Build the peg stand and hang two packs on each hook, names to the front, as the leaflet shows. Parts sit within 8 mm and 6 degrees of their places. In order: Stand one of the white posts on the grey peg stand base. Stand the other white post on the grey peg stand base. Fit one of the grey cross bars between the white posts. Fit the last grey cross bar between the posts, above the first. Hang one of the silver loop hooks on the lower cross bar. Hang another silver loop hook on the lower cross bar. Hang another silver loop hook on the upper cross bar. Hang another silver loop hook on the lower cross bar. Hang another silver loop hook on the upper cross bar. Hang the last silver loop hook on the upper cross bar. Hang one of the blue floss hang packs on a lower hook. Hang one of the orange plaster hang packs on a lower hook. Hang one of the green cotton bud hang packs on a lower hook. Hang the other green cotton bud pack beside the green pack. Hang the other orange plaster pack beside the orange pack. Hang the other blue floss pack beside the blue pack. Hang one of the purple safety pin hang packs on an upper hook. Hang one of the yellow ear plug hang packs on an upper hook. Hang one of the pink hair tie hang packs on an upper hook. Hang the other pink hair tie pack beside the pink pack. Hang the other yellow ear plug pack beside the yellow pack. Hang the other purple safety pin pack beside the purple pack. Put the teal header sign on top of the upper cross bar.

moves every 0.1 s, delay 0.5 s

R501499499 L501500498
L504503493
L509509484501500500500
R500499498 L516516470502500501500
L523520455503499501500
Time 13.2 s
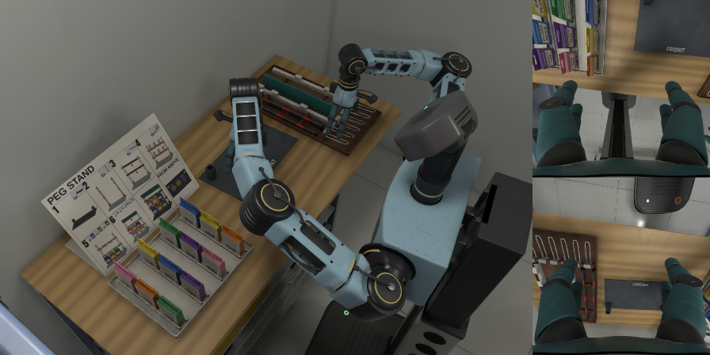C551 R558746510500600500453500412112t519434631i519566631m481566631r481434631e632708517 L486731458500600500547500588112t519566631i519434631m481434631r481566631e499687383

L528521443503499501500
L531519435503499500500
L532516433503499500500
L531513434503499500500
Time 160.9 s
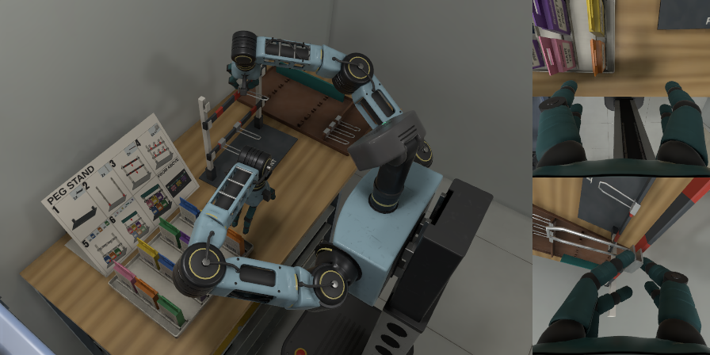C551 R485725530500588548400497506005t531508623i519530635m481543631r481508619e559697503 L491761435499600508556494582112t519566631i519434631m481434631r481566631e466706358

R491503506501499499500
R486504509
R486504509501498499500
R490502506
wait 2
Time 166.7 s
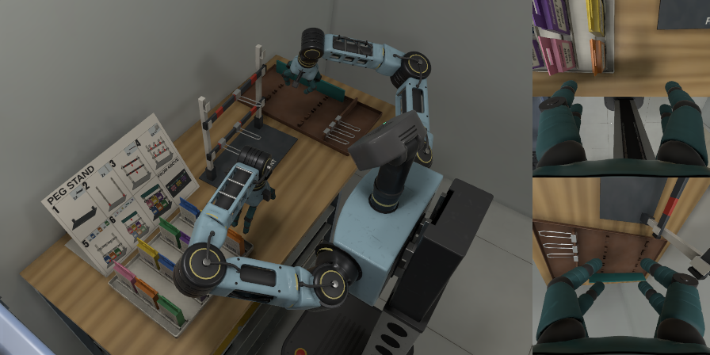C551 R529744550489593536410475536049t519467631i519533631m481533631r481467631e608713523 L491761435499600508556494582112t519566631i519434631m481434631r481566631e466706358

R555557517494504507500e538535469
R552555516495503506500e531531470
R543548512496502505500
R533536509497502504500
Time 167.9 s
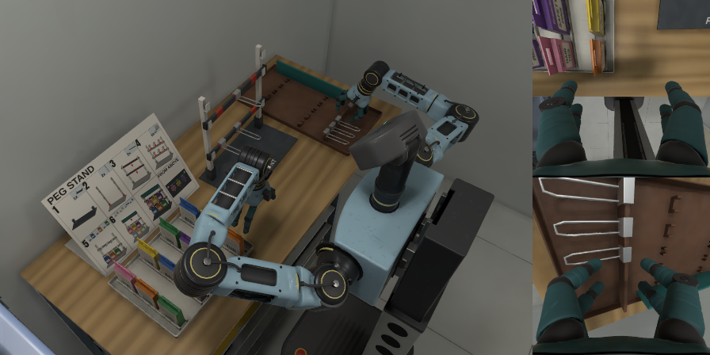C551 R575790567471594521424465555049t519467631i519533631m481533631r481467631e647745504 L491761435499600508556494582112t519566631i519434631m481434631r481566631e466706358

R499498498
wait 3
Rt500509500i500510500m500510500r500508501
Rt500519501r500508503
Rt500526495r500519496
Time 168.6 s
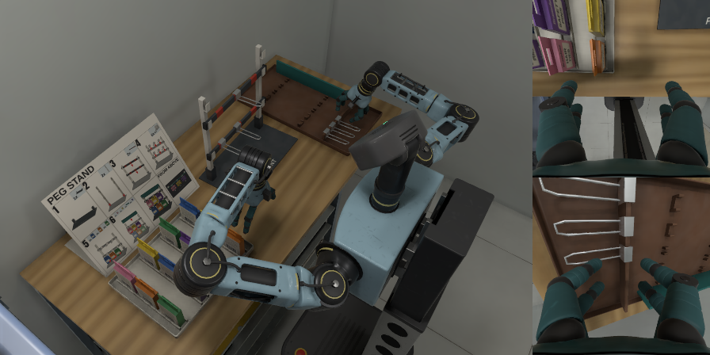C551 R575790567472594521424465555049t519467631i519533631m481533631r481467631e647745504 L491761435499600508556494582112t519566631i519434631m481434631r481566631e466706358

Rt500526492r500519495
Rt500525489r500519494
Rr500518493
Rr500516493
Rr500515492
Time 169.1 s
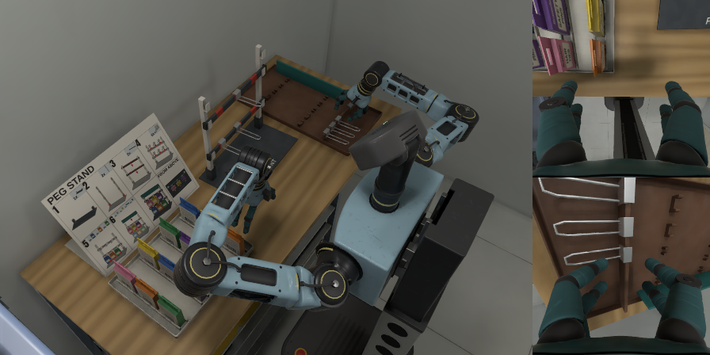C551 R575790567472594521424465555044t519480632i519540631m481540631r481473632e647745504 L491761435499600508556494582112t519566631i519434631m481434631r481566631e466706358

hold
hold
R500509499502500502500
R499518499503500504500
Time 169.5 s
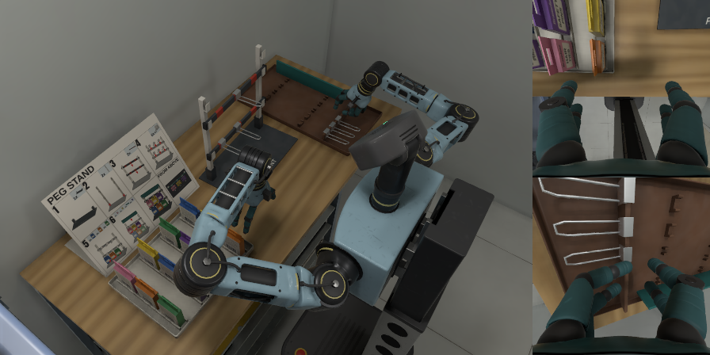C551 R575790567472594521424465555019t519508621i519543631m481542631r481495625e647745504 L491761435499600508556494582112t519566631i519434631m481434631r481566631e466706358

R499525499504500504500
R499524499504500504500
R500522499
R500519499
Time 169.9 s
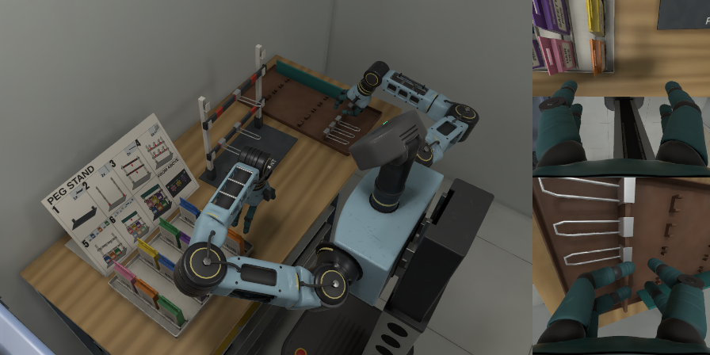C551 R575790567472594521424465555017t519509620i519543631m481542631r481507619e647745504 L491761435499600508556494582112t519566631i519434631m481434631r481566631e466706358

R499514500e498504501
R498511500e498502502
hold
Rt500501500
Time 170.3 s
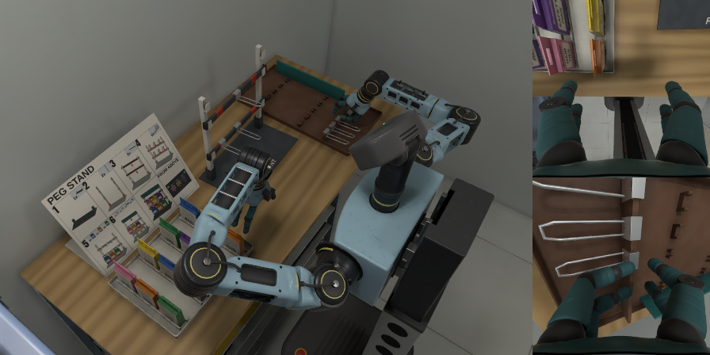C551 R574798567468592524426460554017t519509620i519543631m481543631r481507618e648746502 L491761435499600508556494582112t519566631i519434631m481434631r481566631e466706358

R500500499t500501501
hold
Rt499501501
hold
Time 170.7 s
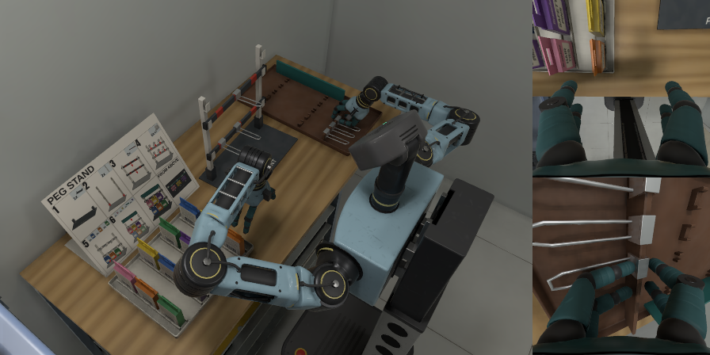C551 R574803568467591525426459554017t519509620i519543631m481543631r481507618e648747502 L491761435499600508556494582112t519566631i519434631m481434631r481566631e466706358

Rt500498501i500484500
Rt500496502i500488502
Rt501500498i500489502
Rt501501497i500491502
Rt501503496i500490502
Rt501504496i500489501
Rt500505497i500489500
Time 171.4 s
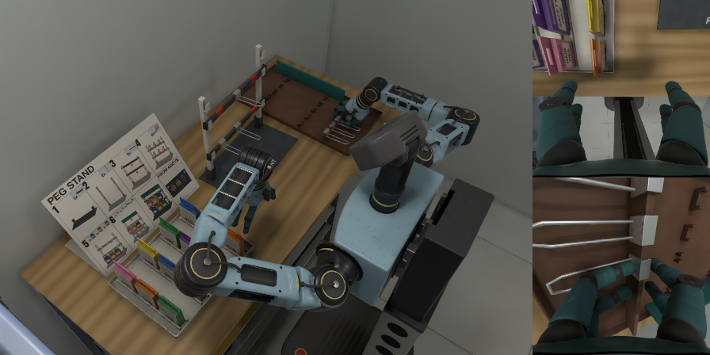C551 R574803567467591525426459553015t518510622i519541631m481543631r481507618e648747502 L491761435499600508556494582112t519566631i519434631m481434631r481566631e466706359

Rt499505498i500489500
Rt498506500
hold
hold
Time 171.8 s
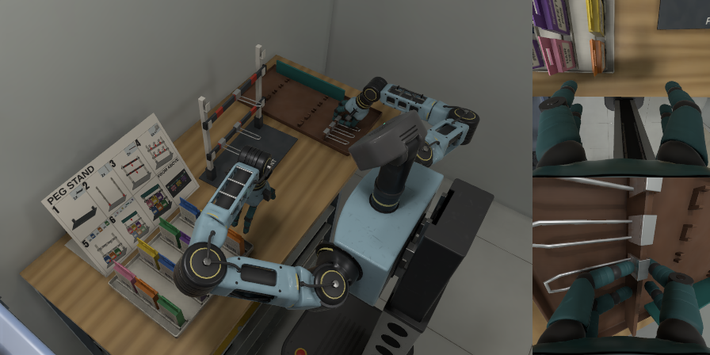C551 R574803568467591525426459554009t519509620i519534634m481543631r481507618e648746502 L491761435499600508556494582112t519566631i519434631m481434631r481566631e466706359

Rt501498499
Rt501497497
hold
R500500499i500490499
R501495498
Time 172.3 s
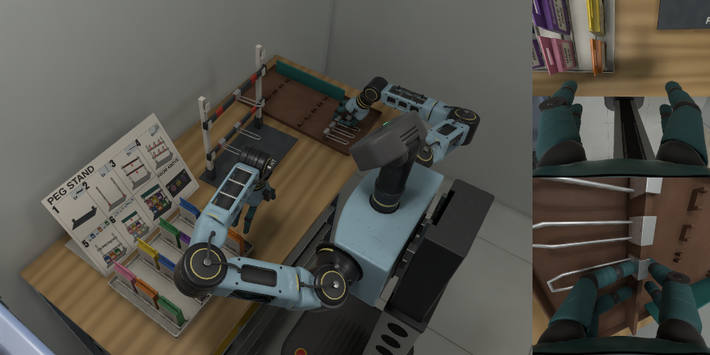C551 R574803567467591525426458554008t518511622i519535635m481543631r481507618e648747502 L491761435499600508556494582112t519566631i519434631m481434631r481566631e466706359

R501489498
R501482498
R499476499
R490467499498500498500
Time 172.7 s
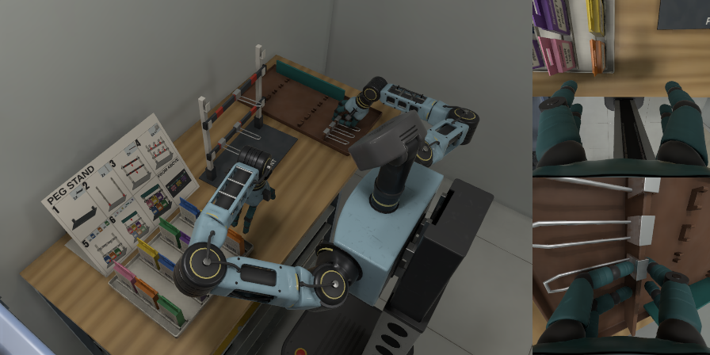C551 R573803568467591525427458554009t519507619i519533635m481543631r481507618e648746502 L491761435499600508556494582112t519566631i519434631m481434631r481566631e466706359

R477461499495499495500i500493500
R455459498490499490500i500492500
R437462496486498485500
R426464492482498481500
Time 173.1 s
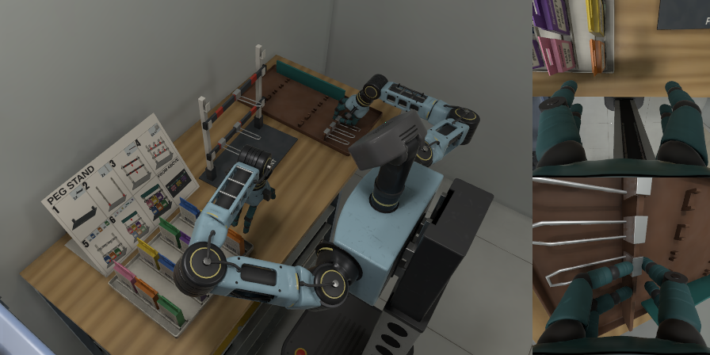C551 R574799568467591525426459554007t519507620i519530635m481543631r481507618e648746502 L491761435499600508556494582112t519566631i519434631m481434631r481566631e466706358

R422466487481498479500i500493499e397439543
R422467480482498481500e393447527
R422468474486497485500
R424471467494497494500
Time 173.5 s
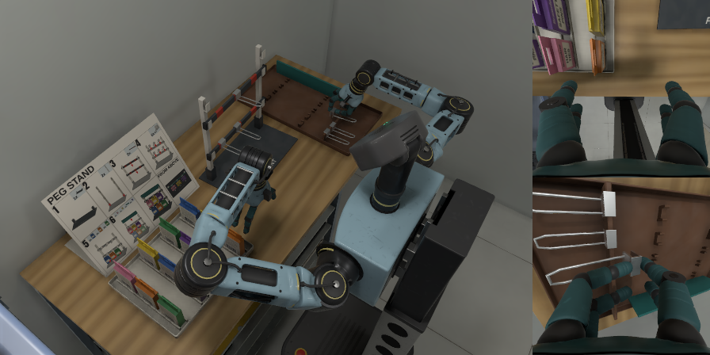C551 R562787567475596516423471556007t519506620i519529636m481543631r481507618e637737514 L491761435498600508556494582112t519566631i519434631m481434631r481566631e466706358

R425475463503497504500
R428481464515498517500
R430485469524499527500e501492498
R439488477525499529500e508492498
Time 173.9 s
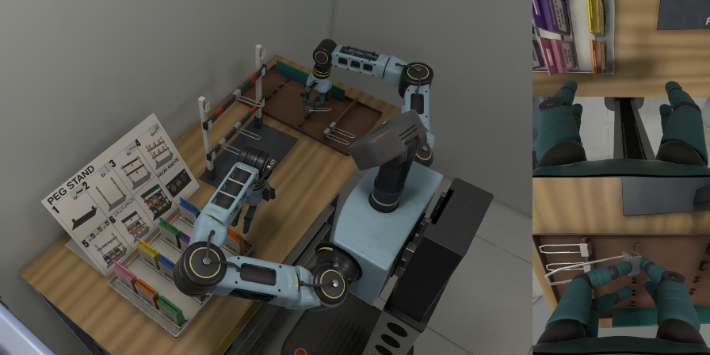C551 R537776562498600494418502557007t519506620i519529636m481543631r481507618e604719525 L491761435498600508556494582112t519566631i519434631m481434631r481566631e466706358

R452491485520499525500
R470494492513499517500
R485497496
hold
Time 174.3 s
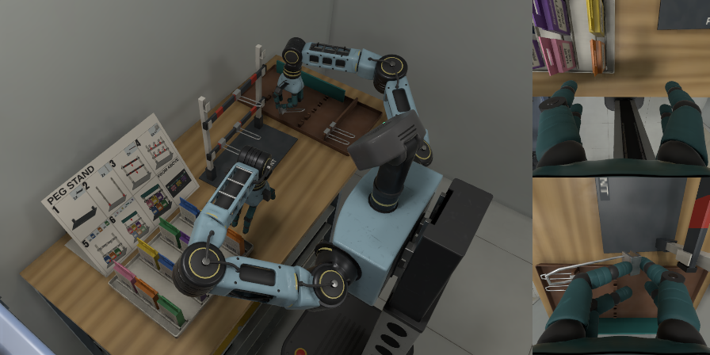C551 R512770551487599505417487555007t519506620i519529636m481543631r481507618e593714524 L491761435499600508556494582112t519566631i519434631m481434631r481566631e466706358

hold
hold
hold
hold
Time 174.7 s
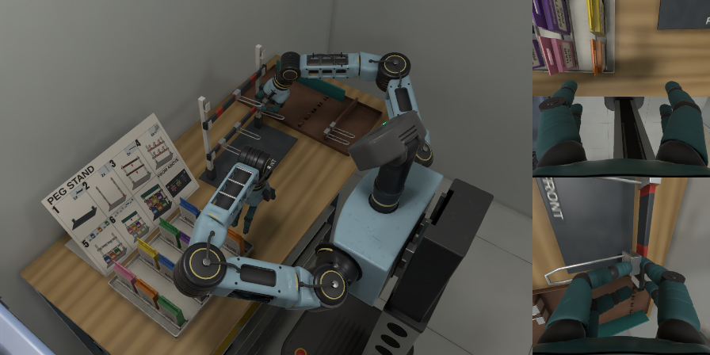C551 R499768548467592522423460549007t519506620i519529636m481543631r481507618e593713524 L491761435499600508556494582112t519566631i519434631m481434631r481566631e466706358

hold
R501500500
hold
hold
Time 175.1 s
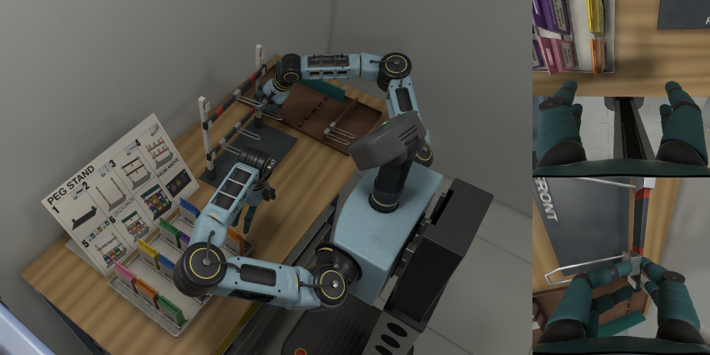C551 R499767548465591523423458549007t519506620i519529636m481543631r481507618e594713524 L491761435499600508556494582112t519566631i519434631m481434631r481566631e466706358

hold
R494497504500500499500
R487496509500499498500
R483497511501499498500
R485502509
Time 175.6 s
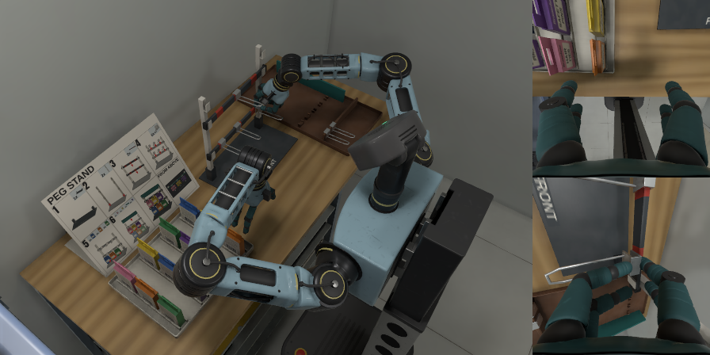C551 R499768548465591523423458549007t519506620i519529636m481543631r481507618e594713524 L491761435499600508556494582112t519566631i519434631m481434631r481566631e466706358

R491507505501500499500
R497512502
R500515500
R501516499
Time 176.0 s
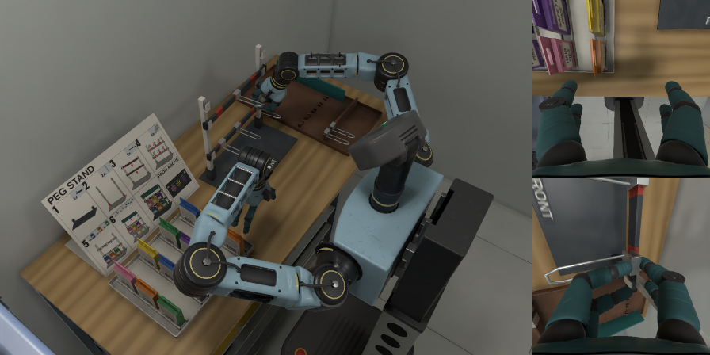C551 R497767550466591522423459549007t519506620i519529636m481543631r481507618e592713523 L491761435499600508556494582112t519566631i519434631m481434631r481566631e466706358

R500512499
R500506499
hold
hold
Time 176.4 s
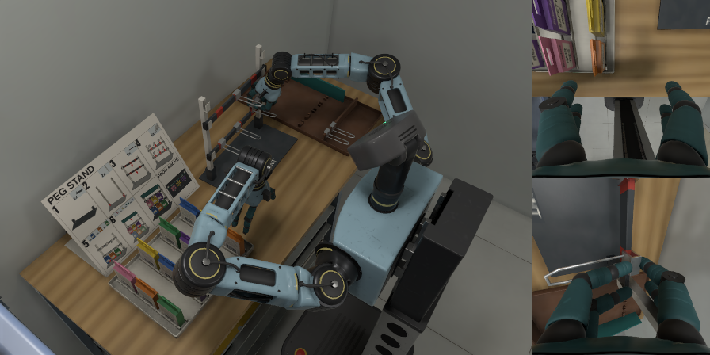C551 R493770552468592523422460548007t519506620i519529636m481543631r481507618e586713523 L491761435499600508556494582112t519566631i519434631m481434631r481566631e466706358

hold
hold
Rt500499500i500509500
Rt500499500i500520499
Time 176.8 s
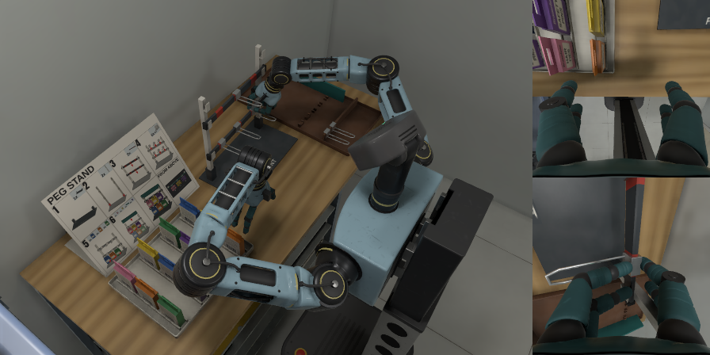C551 R493773552467592523422460548007t519506620i519529636m481543631r481507618e586715523 L491761435499600508556494582112t519566631i519434631m481434631r481566631e466706358

Rt500500501i500521499
Rt500501500i500515499
Rt500501500i500501500
Ri500494500
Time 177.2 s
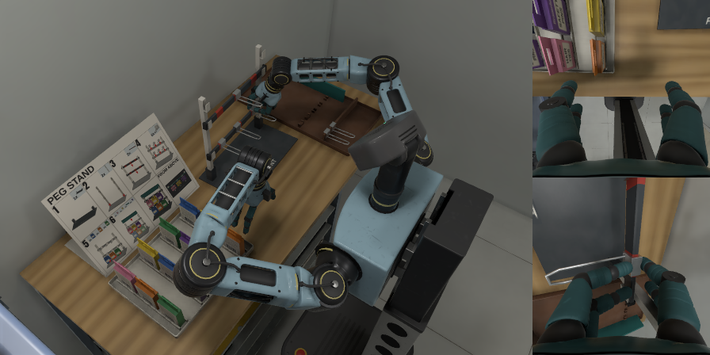C551 R493774552467592523422460548008t519506620i519530636m481543631r481507618e586715523 L491761435499600508556494582112t519566631i519434631m481434631r481566631e466706358

hold
Ri500495500
hold
hold
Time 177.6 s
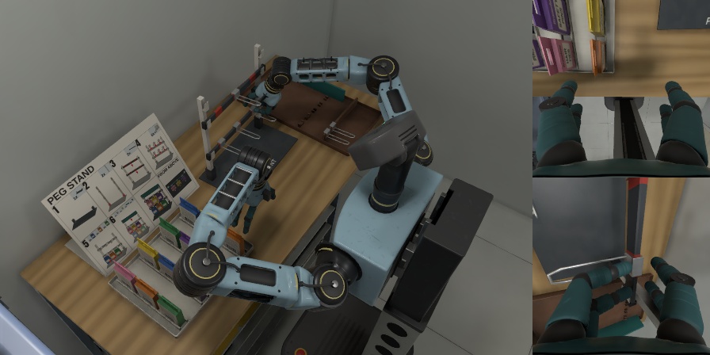C551 R493774552467592523422460548027t519506620i519549635m481543631r481507618e586715523 L491761435499600508556494582112t519566631i519434631m481434631r481566631e466706358

R502488498
R504478497
R513471493499500497500e507488498
R525474490496501492500i500500499e508488498
R545485492491503481500i500501498e505490498
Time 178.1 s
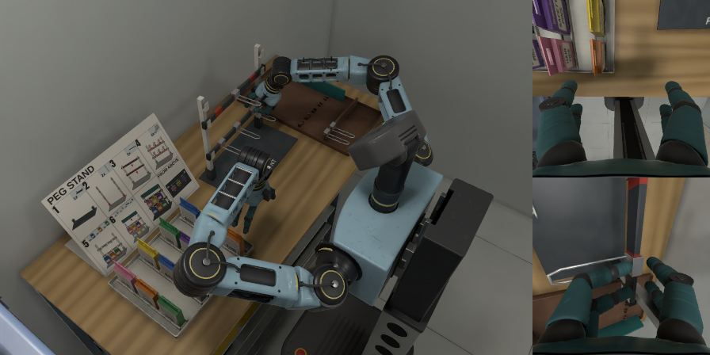C551 R493774552467592523422460548020t519506620i519542635m481543631r481507618e586715523 L491761435499600508556494582112t519566631i519434631m481434631r481566631e466706358

R562496498487504471500i500503497e500493498
R572508507486505468500i500501497e502500500
R576516515488505473500e513506503
R577524519493504484500e536514505
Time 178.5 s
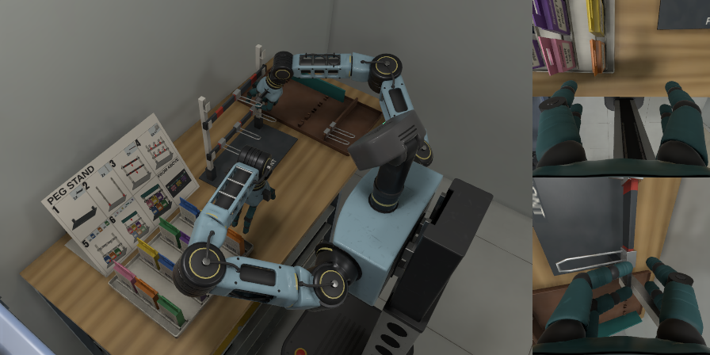C551 R495767551469592523421461548019t519506620i519542635m481543631r481507618e587713523 L491761435499600508556494582112t519566631i519434631m481434631r481566631e466706358

R578529521498503496500i500500499e560526505
R579533519504502508500
R579536515508501517500
R577539508510500523500
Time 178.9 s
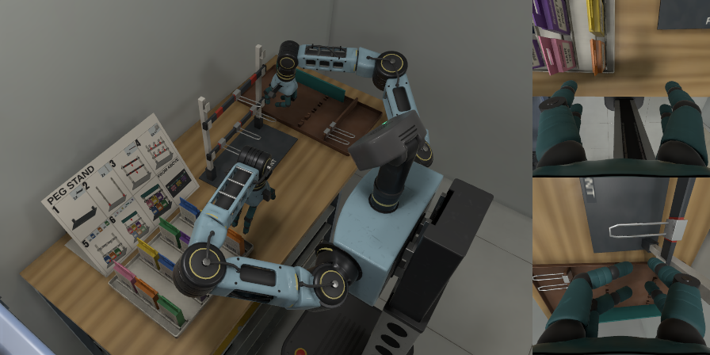C551 R515767551497599511417491555020t519506620i519543632m481543631r481507618e590711523 L491761435499600508556494582112t519566631i519434631m481434631r481566631e466706358

R572540500511500526500
R559534495510500523500
R546526493508500518500
R528516495505500510500
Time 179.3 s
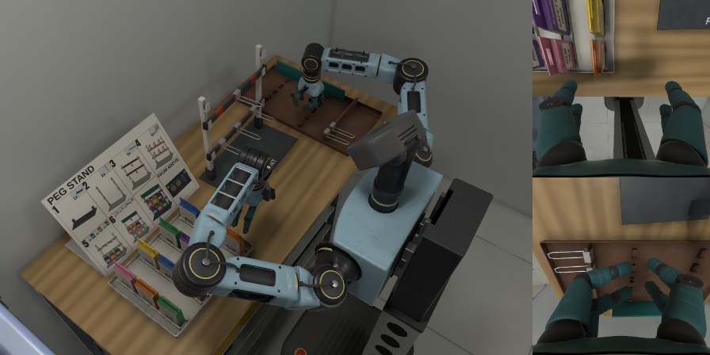C551 R541776559500599510418494557020t519506620i519543631m481543631r481507618e608718524 L491761435499600508556494582112t519566631i519434631m481434631r481566631e466706358

hold
hold
hold
hold
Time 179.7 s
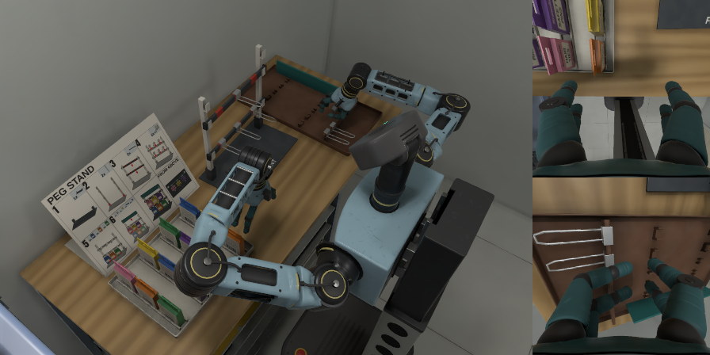C551 R563789560472594522424465555020t519506620i519543631m481543631r481507618e641740511 L491761435499600508556494582112t519566631i519434631m481434631r481566631e466706358

hold
R501510498
R502520497501500501500
R502526497e502504496
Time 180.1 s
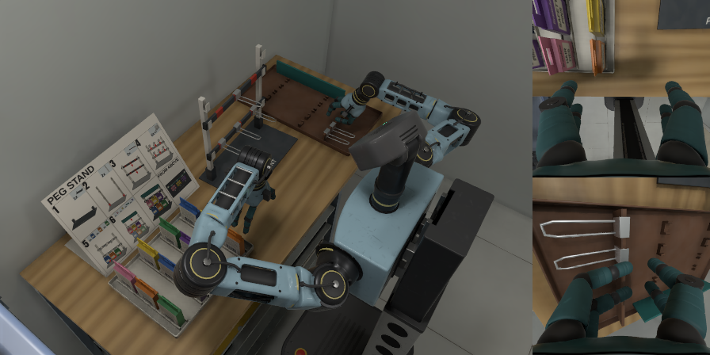C551 R568792559467591524426459553020t519506620i519543631m481543631r481507618e648747502 L491761435499600508556494582112t519566631i519434631m481434631r481566631e466706358

R501525497e501504497
R500520499e499500501
R499515500e498495504
R499509500e498495504
hold
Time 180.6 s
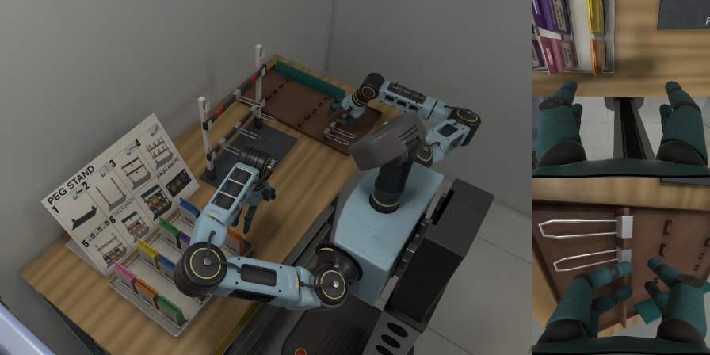C551 R568794559467591525426459553020t519506620i519543631m481543631r481507618e649747501 L491761435499600508556494582112t519566631i519434631m481434631r481566631e466706358

hold
hold
Ri500491500
Ri500484500
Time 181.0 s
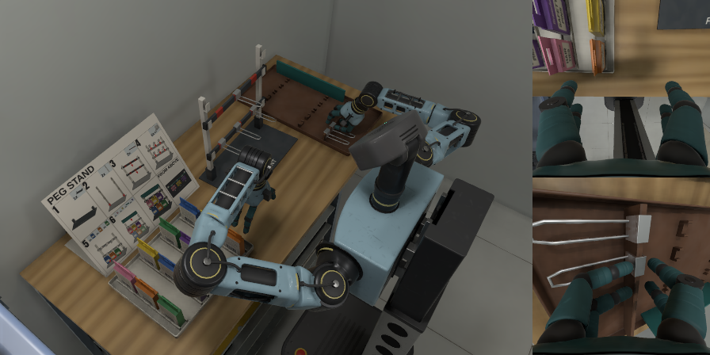C551 R568803559466591525427458553020t519506620i519543631m481543631r481507618e649746501 L491761435499600508556494582112t519566631i519434631m481434631r481566631e466706358

Ri500488502
Ri500489502
Ri500491502
Ri500490502
Ri500488500
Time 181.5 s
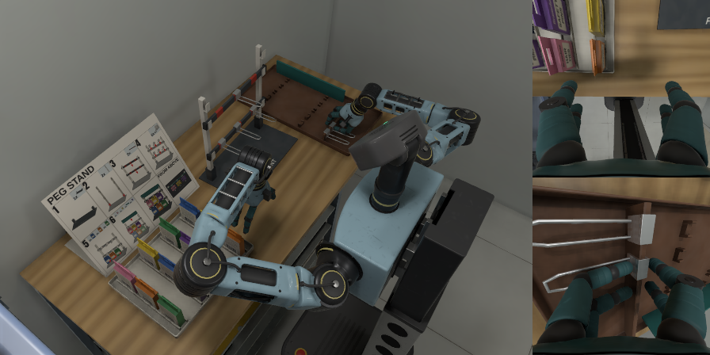C551 R568803559466591525427458553017t519506620i519539631m481543631r481507618e649746501 L491761435499600508556494582112t519566631i519434631m481434631r481566631e466706358

hold
hold
R501495498
R501489498
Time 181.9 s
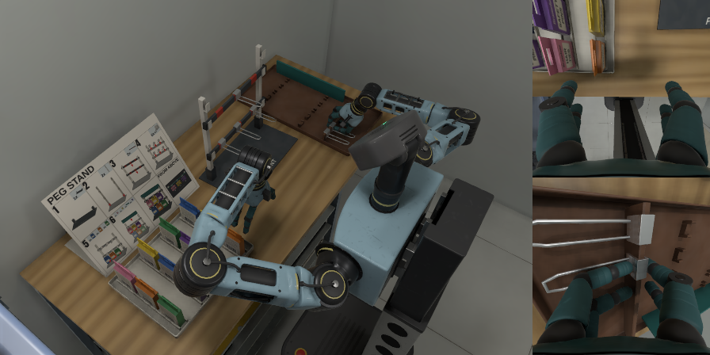C551 R567803559466591525427458553009t519506620i519531635m481543631r481507618e649746501 L491761435499600508556494582112t519566631i519434631m481434631r481566631e466706358

R501482499
R499476499
R494465497500500500500
R486455495e491495511
R471446492499500499500e482489522
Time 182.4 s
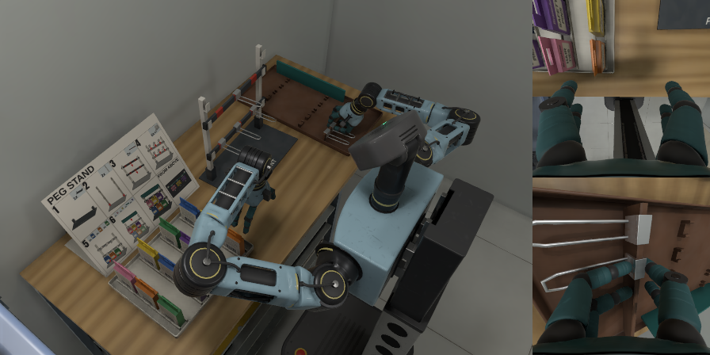C551 R568803559466591525427458553008t519505621i519529635m481543631r481507618e649746501 L491761435499600508556494582112t519566631i519434631m481434631r481566631e466706359

R458441489
R449438486499500498500
R446437483t500503498
R445437481499500498500
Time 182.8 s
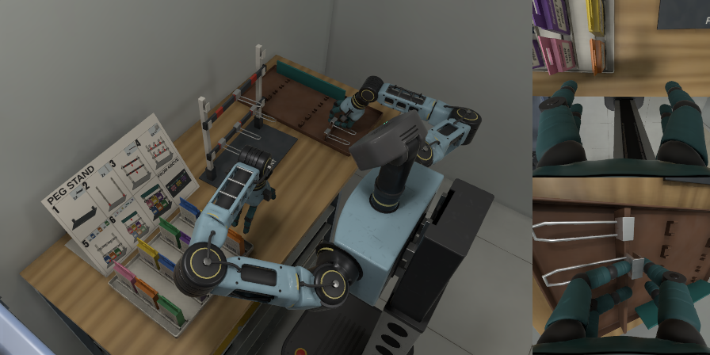C551 R566792559466591525427458553008t519504621i519528635m481543631r481507618e648745502 L491761435499600508556494582112t519566631i519434631m481434631r481566631e466706358

R446438479498500499500
R446439477498500498500
R446440474
R447440471499500498500e445453510
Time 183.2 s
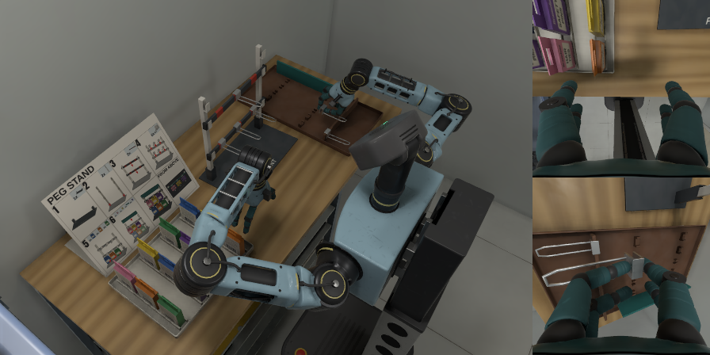C551 R551772555468592524426460554008t519504621i519528635m481543631r481507618e638737513 L491761435499600508556494582112t519566631i519434631m481434631r481566631e466706359

R447441467499500499500e445452503
R448444463499499499500e445454497
R447447459499499500500e444457491
R447454454499498500500e444462487
